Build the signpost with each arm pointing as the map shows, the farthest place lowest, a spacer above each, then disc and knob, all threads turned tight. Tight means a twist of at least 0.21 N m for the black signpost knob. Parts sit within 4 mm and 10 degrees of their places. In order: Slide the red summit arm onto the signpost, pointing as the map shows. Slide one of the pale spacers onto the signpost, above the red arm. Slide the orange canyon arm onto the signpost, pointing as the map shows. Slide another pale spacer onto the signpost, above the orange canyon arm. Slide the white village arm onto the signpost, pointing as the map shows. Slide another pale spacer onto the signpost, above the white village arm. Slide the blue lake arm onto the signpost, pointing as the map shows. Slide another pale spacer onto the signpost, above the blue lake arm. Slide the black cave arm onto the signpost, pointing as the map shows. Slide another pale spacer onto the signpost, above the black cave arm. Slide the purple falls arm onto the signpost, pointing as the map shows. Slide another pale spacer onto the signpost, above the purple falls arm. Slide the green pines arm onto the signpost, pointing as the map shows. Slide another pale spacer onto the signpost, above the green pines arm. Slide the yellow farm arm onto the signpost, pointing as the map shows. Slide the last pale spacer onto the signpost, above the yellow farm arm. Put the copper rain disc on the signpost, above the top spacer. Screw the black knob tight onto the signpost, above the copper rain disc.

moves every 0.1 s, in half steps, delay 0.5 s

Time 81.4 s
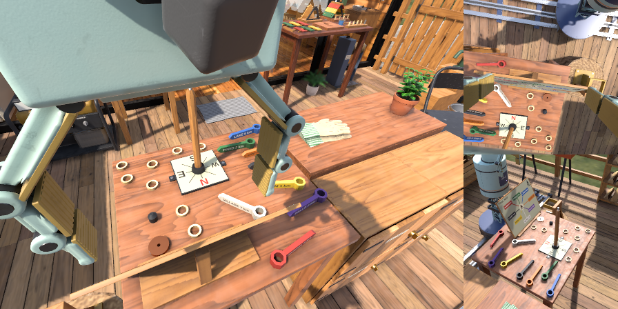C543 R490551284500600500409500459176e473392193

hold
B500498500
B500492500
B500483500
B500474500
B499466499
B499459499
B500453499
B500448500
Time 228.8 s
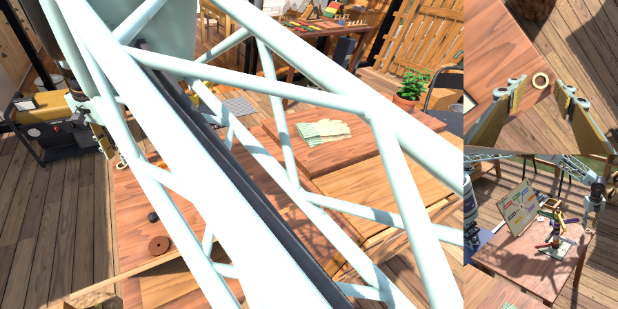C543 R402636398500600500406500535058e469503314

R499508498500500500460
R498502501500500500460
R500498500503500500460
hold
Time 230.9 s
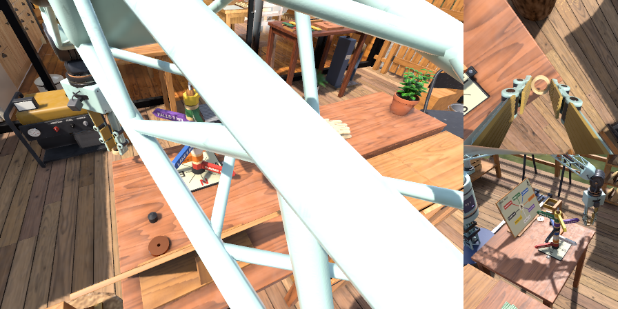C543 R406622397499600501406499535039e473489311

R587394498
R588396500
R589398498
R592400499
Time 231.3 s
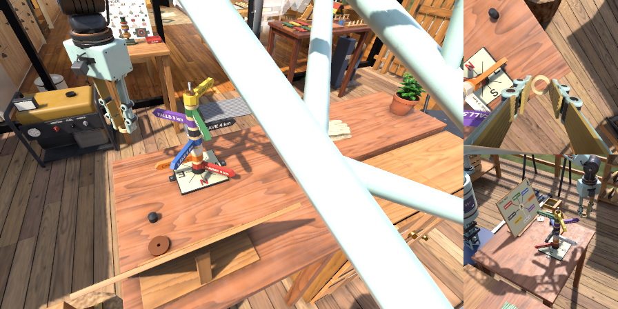C543 R421597396498600502406498535039e485466306

R595406499
R598416500
R595440499
R587466498
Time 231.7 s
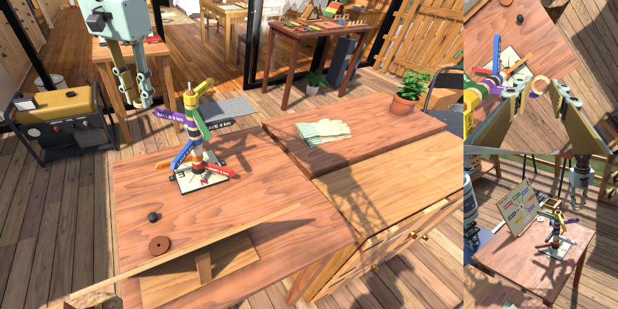C543 R439574395498600502406498535039e499447300

R563498500
R540514499
R519516499
hold
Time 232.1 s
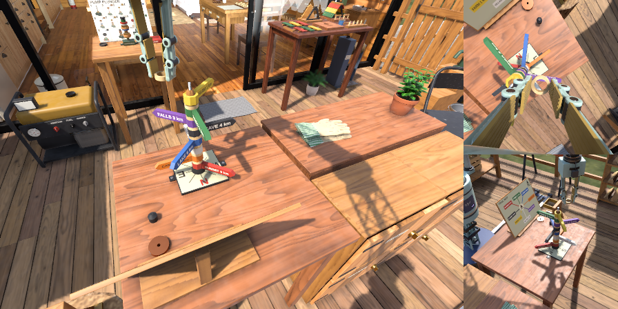C543 R460553394498600501406498535039e513433293

R500500500
hold
hold
hold
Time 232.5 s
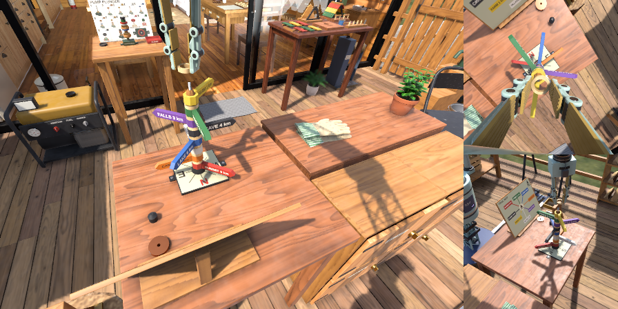C543 R474551394499600500406499535039e521428292

R500516500
R500534500498500501500
R500548503
R501548502
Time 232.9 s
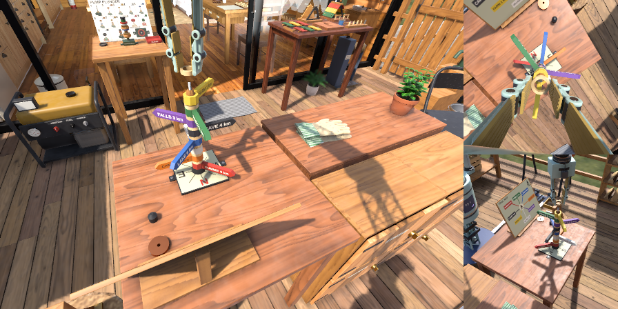C543 R475551394500600500406500535039e521428292

R500538500500500500500
R500530500
R499524498
R500518500500500500517
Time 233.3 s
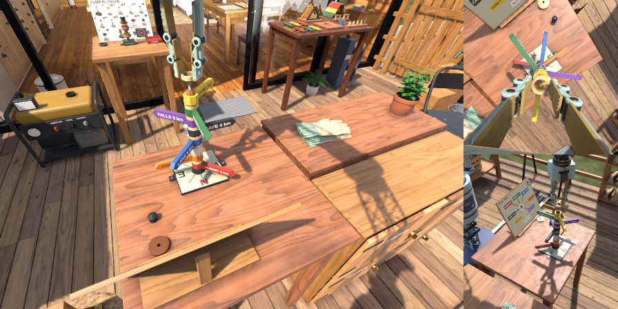C543 R474556394500600499406500535039e520429293

R500510500
hold
hold
hold
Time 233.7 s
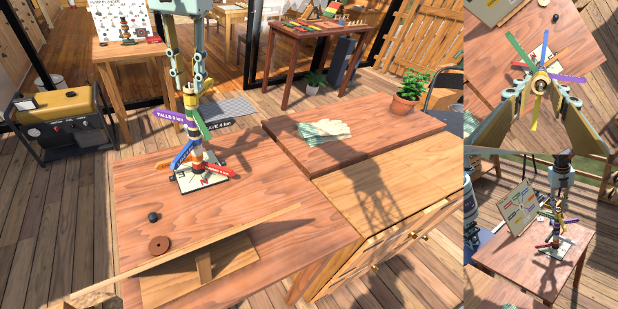C543 R475564394500600499406500535039e519432296

hold
R500480500
R500460500
R502448499
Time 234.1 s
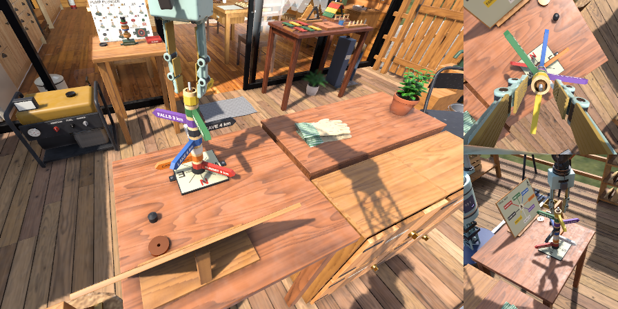C543 R474566394500600499406500535056e519433297

R499454496500500500503
R493470483500498500503
R486490463500496500505
R481518442500490500500
R476542424500484500504
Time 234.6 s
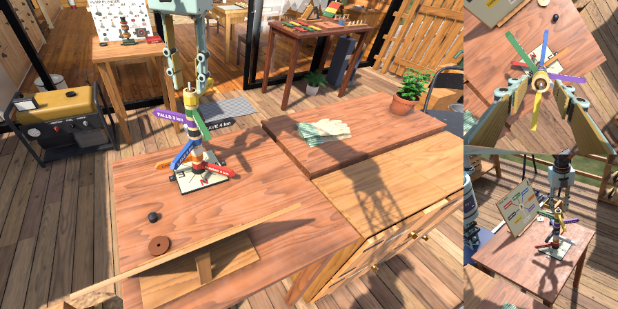C543 R474561394500600499406500535056e519432295

R471560410500480500500
R471572406499478498504
R472582405497474500500
R473584406497474500500
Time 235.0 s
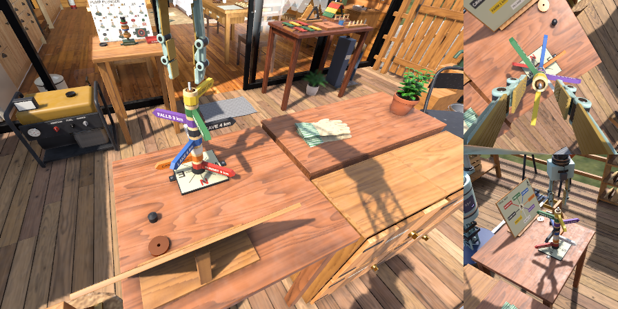C543 R473555390499600499406500534061e520427291

R477586408498474501500
R477590411497474502505
R480594416496474501500
R481598418497474500500
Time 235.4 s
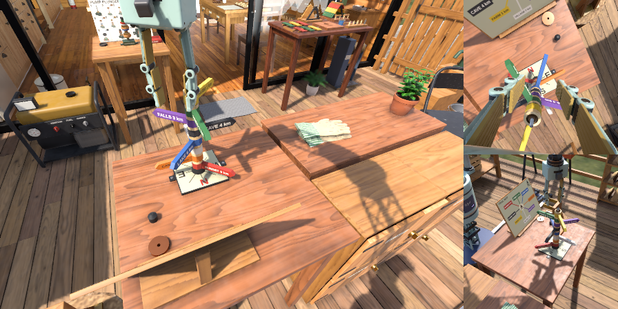C543 R466570369500600500402500518069e514422281

R484602421498472501500
R487604426498472501500
R487606433498474501500
R489608439498474501503
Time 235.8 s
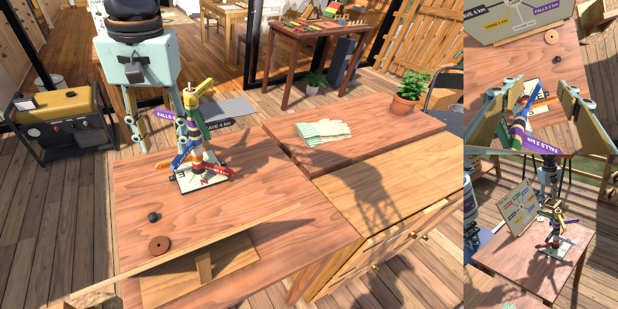C543 R461587352500600500400500500074e509423278

R492598450500476503503
R492584461500482503503
R496560473501488502500
R496540483501492502500
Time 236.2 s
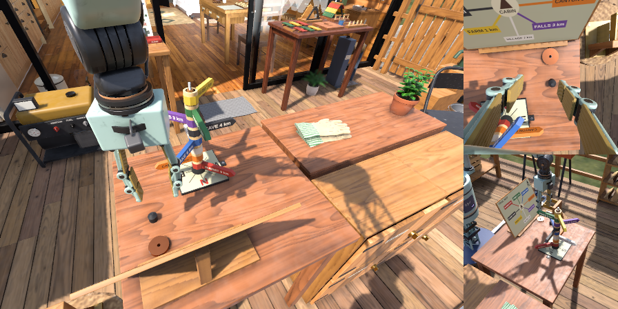C543 R458609334501600500402501479074e499429280

R499516491
R499504498
hold
hold
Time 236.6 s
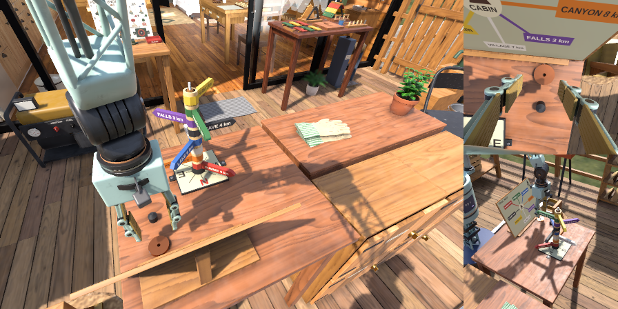C543 R455631323500600500407500462077e488440284

R501520502
R501540502
R500544500
R500532500500500500460
